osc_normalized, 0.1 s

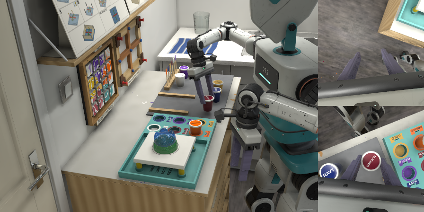R 293 -285 87, -16 25 -96, 84 54 0, 56. L 382 359 177, 10 0 -100, 0 -100 0, 64. Base. Camera 758 1278 953, -13 -87 -48, -98 18 -6

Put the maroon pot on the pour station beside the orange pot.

[0.127, 0.084, 0.017, 0.000, 0.000, 0.000, 0.20, 0.000, 0.000, 0.000, 0.000, 0.000, 0.000, 0.00, 0.000, 0.000, 0.000]
